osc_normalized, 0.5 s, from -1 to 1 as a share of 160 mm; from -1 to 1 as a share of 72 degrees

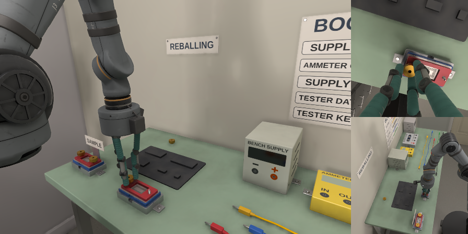R 453 26 55, 0 0 -100, 87 -49 0, 24. Base. Camera 146 -393 384, 74 59 -31, 61 -79 -4

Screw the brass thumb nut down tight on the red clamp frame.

[-0.001, -0.004, -0.001, 0.002, -0.001, -0.340, 0.69, 0.000, 0.000, 0.000]
